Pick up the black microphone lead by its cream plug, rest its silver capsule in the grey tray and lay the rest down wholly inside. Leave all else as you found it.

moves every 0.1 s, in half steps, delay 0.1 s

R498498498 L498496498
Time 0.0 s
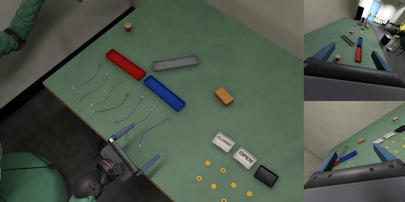C560 R494739356572513568563529428110e424786209 L439733510579520442442495419110e324824528

R492500511497502504500
R481504532492506511488
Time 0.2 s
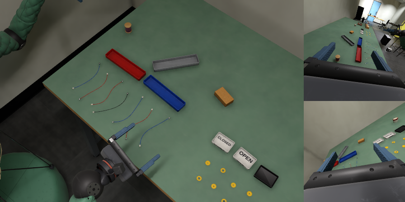C560 R494739356572513568563529428110e424786209 L439733510579520442442495419110e324824528

R468510554485512518500
R459516569480514523484
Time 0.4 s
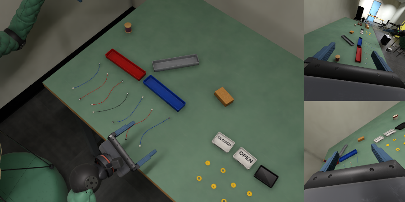C560 R492740360573519566559530425098e428787213 L439733510579520442442495419110e324824528

R452520576478516525500e603514635 L498498500
R446524579478516527482e601510647
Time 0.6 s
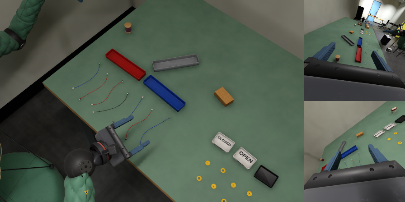C560 R488742368574529560553529420082e438788223 L440733510579520442442495419110e324824528

R438530578478516527500e594502654
R437532571478516527482e580496650
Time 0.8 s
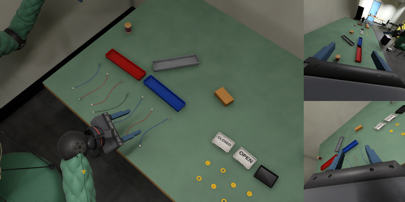C560 R483745376574541553545528415064e449789238 L440734510579520442442495419110e324824528

R431536566478516527500e568496652
R426538564478516527487e562468639
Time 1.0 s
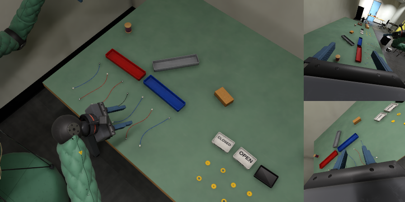C560 R477749384573552545538525411046e458789252 L439733510579520442442495419110e324824528

R423542557478516527500e558430612
R417544552476516527494e558402598
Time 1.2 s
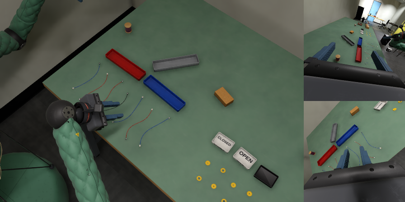C560 R469753391570561537530522407032e465787267 L439734510579520442442495419110e324824528

R414548548478516527500e548398594 L499496496
R411552543478516527500e543388588
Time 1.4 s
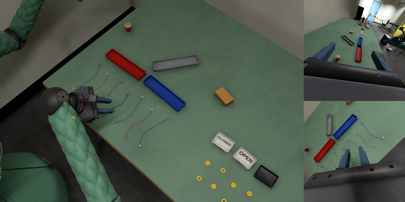C560 R461758396566570528523516404026e471777277 L439733510579520442442495419110e324824528

R412554533478516527500e535384578
R413558525478516527500e525396577 L498496498
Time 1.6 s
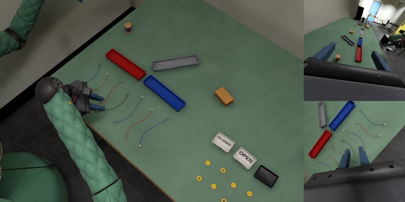C560 R452764401561577519516511402026e476765286 L439734510579520442442495419110e324824528

R424556519482514526500e514424565
R440550511485512522500e509450550
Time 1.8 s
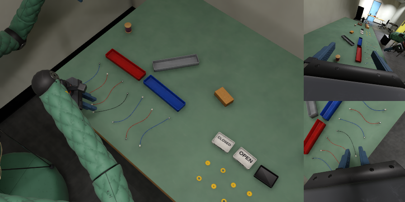C560 R444770404554584509510505401026e479754294 L439733510579520442442495419110e324824528

R465532503492508515500e502474527
R484512500 L499496496
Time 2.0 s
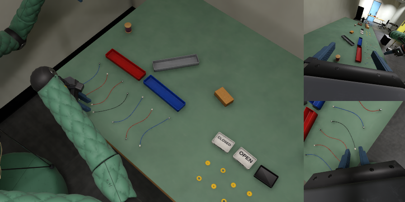C560 R439775405549587503506501400026e480748299 L439734510579520442442495419110e324824528

hold
hold
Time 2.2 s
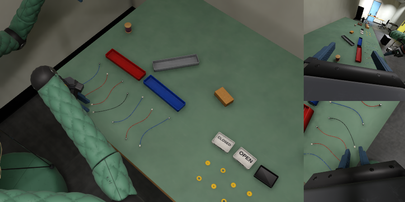C560 R438776405548588503505500400026e480746301 L439733510579520442442495419110e324824528

hold
hold
hold
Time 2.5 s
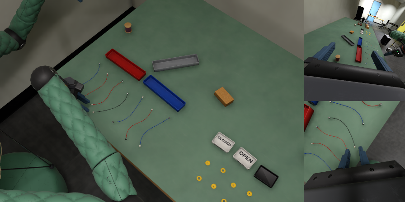C560 R438776405547588503505500400026e480746301 L439733510579520442442495419110e324824528

R498496498
hold
L498496498
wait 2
R509516497500496500495e498486488
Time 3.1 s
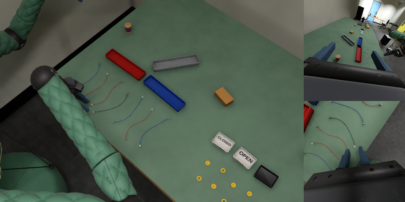C560 R438776405547588503505501400026e480746301 L439733510579520442442495419110e324824528

R518536499500492500491e501470470
R522542499500492500500e501458468
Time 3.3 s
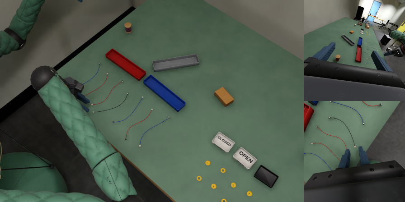C560 R438777405547588503506500400026e480745300 L439733510579520442442495419110e324824528

R520536499500494500500e499456478
R514524500e500466486 L498496498
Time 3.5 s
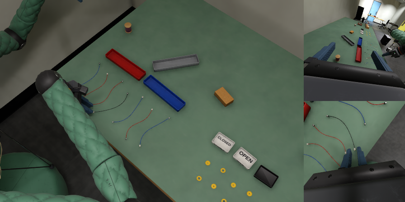C560 R441782405547588504509500400017e480741296 L439734510579520442442495419110e324824528

R506520499e502480490
R502510498e498492498
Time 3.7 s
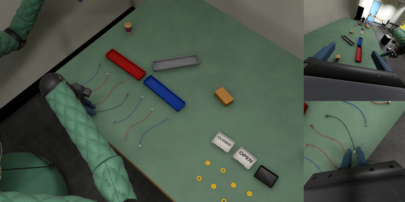C560 R443785406547588505510500401017e480736295 L439734510579520442442495419110e324824528

R500504498500500500497
hold
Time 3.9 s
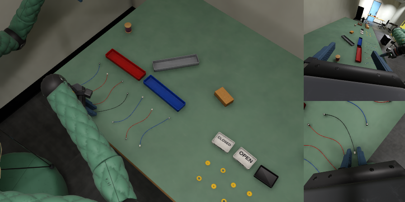C560 R443786406547588505510500401017e480734295 L439733510579520442442495419110e324824528

R498500498500500502483
hold
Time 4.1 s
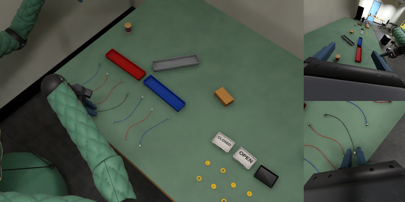C560 R443786406547588505510500401015e480734295 L439733510579520442442495419110e324824529

R499500496500500500500
hold
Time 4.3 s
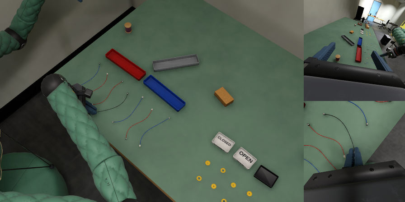C560 R443786406547588505510500400004e480735294 L439734510579520442442495419110e324824529

hold
hold
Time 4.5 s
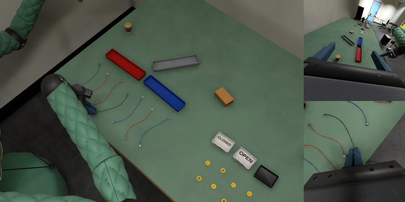C560 R443786406547588505510500401004e480735295 L439733510579520442442495419110e324824529

R504476501e498452500
R509448505e496424499
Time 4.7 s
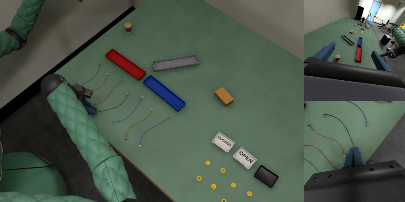C560 R443786406547588505510500401004e480735295 L439734510579520442442495419110e324824529

R518418513e494424497
R526406518e494444497
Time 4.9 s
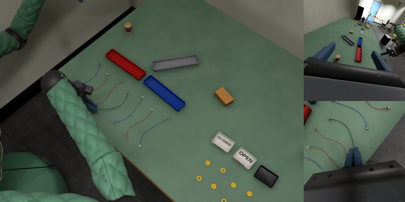C560 R445780407547588505510500401004e479726294 L439733510579520442442495419110e324824529

R537400524
R544402529500498498500
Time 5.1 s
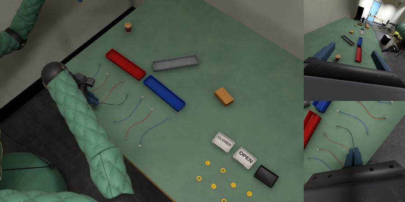C560 R448770409547588505510500401004e479720294 L439733510579520442442495419110e324824529

R549408534
R555412539503496496500
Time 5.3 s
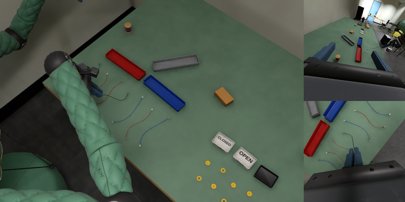C560 R453761412547588505511500401004e478714294 L439734510579520442442495419110e324824529

R562416544
R568428547
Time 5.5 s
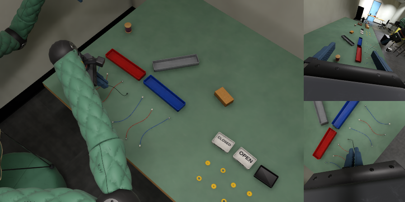C560 R459752416548588506512500401004e477710295 L439734510579520442442495419110e324824529

R577442552500498498500
R585456555501496496500e499490534
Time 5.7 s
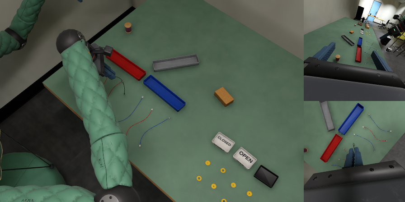C560 R466745421548588506512500401004e477707297 L439733510579520442442495419110e324824529

R586468558e498490538
R588476558503496496500
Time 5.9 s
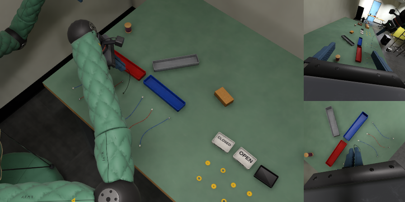C560 R475741427548587506514500401004e476705300 L439734510579520442442495419110e324824529

R590484558
R592490559501496496500
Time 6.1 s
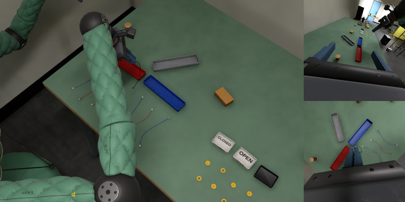C560 R485739433549587507515500401004e476704304 L439734510579520442442495419110e324824529

R592494561501498496500
R594496561503498496500
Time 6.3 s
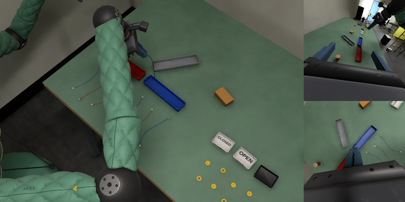C560 R494739439549587507516499401004e476705308 L439733510579520442442495419110e324824529

R592498561503498496500
R590500558503496496500e496512564
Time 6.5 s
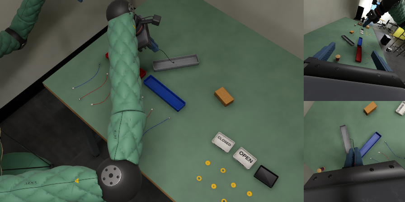C560 R504738445550587508516500401004e476706314 L439734510579520442442495419110e324824529

R588500558501496496500e497528572
R585502553
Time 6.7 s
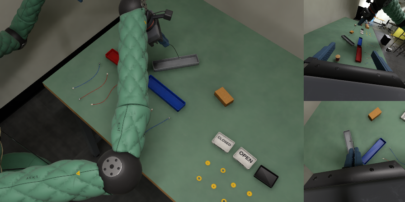C560 R514739451550586509517500402004e476707319 L439734510579520442442495419110e324824529

R574506548501498496500
R564504542
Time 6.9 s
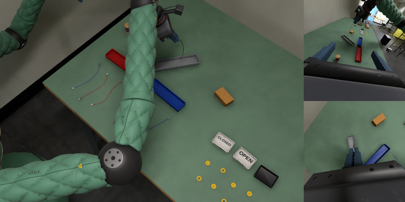C560 R522739456550586509518500402004e476709326 L439734510579520442442495419110e324824529

R550502532503498496500
R539502526
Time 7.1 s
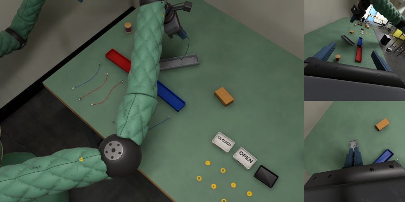C560 R529740460551586509518500402004e476710331 L439734510579520442442495419110e324824529

R528500516
R518500513
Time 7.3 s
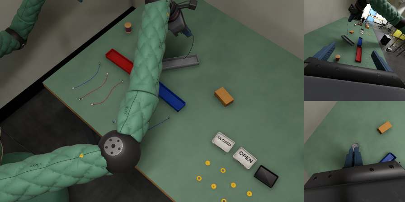C560 R533740463551585510519500402004e475711334 L439733510579520442442495419110e324824529

hold
R502498500
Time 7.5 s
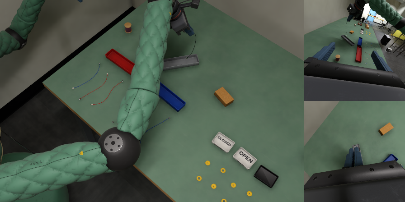C560 R535740464552585510519500402004e475712336 L439733510579520442442495419110e324824529

hold
hold
